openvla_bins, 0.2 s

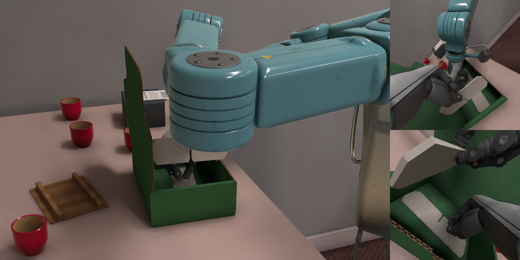R -30 93 1043, -2 92 40, -97 8 -22, 1, tips 16 36 124, 21 51 126, 4 53 126. L -11 12 919, -1 97 23, 27 23 -93, 0, tips 15 -40 124, 22 -51 126, 3 -52 125. Base. Camera 525, 0 -92 -39

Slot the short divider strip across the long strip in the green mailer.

128 128 128 128 129 128 72 128 119 128 128 139 128 128 137 128 128 114 121 129 128 128 0 128 128 127 128 129 127 128 128 128 128 128 128
